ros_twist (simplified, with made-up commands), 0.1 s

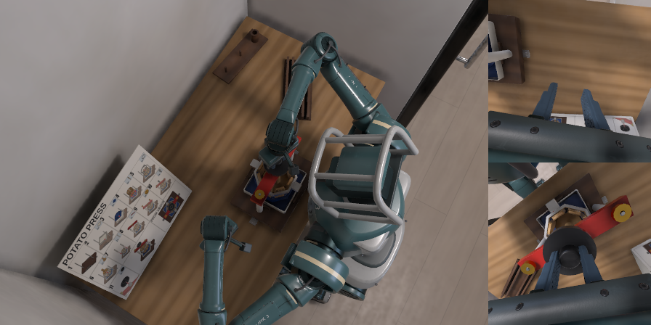R 285 -17 264, 0 0 -100, 35 94 0, 30. L 311 272 212, -1 1 -100, 16 99 0, 39. Base. Camera 97 436 1607, 19 -28 -94, -87 -50 -3

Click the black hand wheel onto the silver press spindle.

right_twist: {linear: {x: 0.000, y: 0.000, z: -0.006}, angular: {x: 0.00, y: 0.00, z: 0.00}}
right_gripper: {position: 0.000}
left_twist: {linear: {x: 0.000, y: 0.000, z: 0.000}, angular: {x: 0.00, y: 0.00, z: 0.00}}
left_gripper: {position: 0.039}
cmd_vel: {linear: {x: 0.000, y: 0.000}, angular: {z: 0.00}}
